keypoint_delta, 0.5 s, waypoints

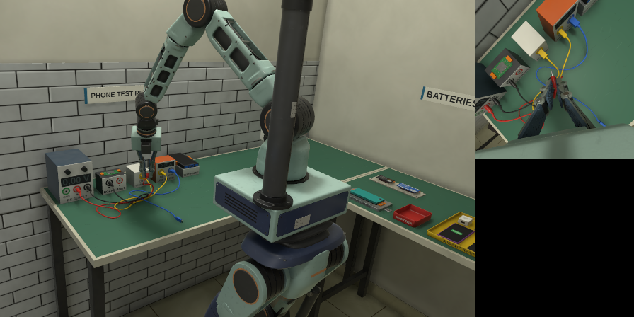R -278 549 1296, -6 94 34, 99 0 16, 10. Base. Camera 657, 3 34 94, 100 -8 0

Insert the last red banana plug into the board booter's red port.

R450483507475500476448500491 B500500500
